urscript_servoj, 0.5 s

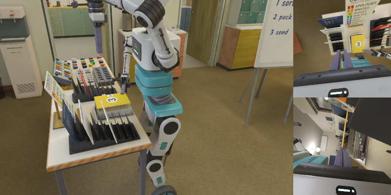R joints 11 74 -84 116 19 44 -87, 217 -102 888, 28 96 -2, 0 -2 -100, 1. L joints 150 31 -111 94 -40 101 -118, 361 146 1267, 0 0 -100, 6 -100 0, 14. Torso joints 398. Base. Camera 425 1107 1540, -26 -83 -49, -96 29 3
servoj([0.1895, 1.2906, -1.4631, 2.0165, 0.3372, 0.7726, -1.5186]) # right
rq_move(252) # right
servoj([2.6114, 0.5456, -1.9353, 1.6444, -0.7031, 1.7571, -2.0663]) # left
rq_move(228) # left
set_torso([0.398])
set_base([0.000, 0.000, 0.0000])

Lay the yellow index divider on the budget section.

servoj([0.1832, 1.2718, -1.4626, 1.9847, 0.3311, 0.7950, -1.5259]) # right
rq_move(254) # right
set_base([0.000, 0.000, -0.0001])
